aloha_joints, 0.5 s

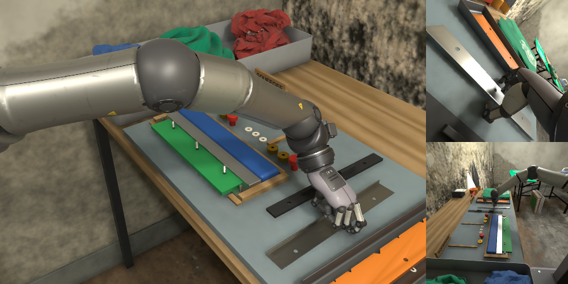R joints 109 36 26 65 -89 -64 116, 564 -406 16, 0 0 -100, 4 -100 0, 31, tips 13 10 91, 13 69 91, 5 37 63, -8 34 55. Torso joints 747. Base. Camera 85 -756 582, 44 69 -57, 83 -55 -3
[1.896, 0.631, 0.460, 1.143, -1.548, -1.116, 2.023, 0.38, 0.013, 0.010, 0.091, 0.013, 0.069, 0.091, 0.005, 0.037, 0.063, -0.008, 0.034, 0.055, 0.747, 0.000, 0.000, 0.000]

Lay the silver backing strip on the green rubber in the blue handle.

[1.894, 0.631, 0.458, 1.144, -1.547, -1.113, 2.022, 0.25, 0.014, 0.017, 0.090, 0.014, 0.062, 0.091, 0.005, 0.037, 0.063, -0.008, 0.034, 0.056, 0.747, 0.000, 0.000, 0.000]
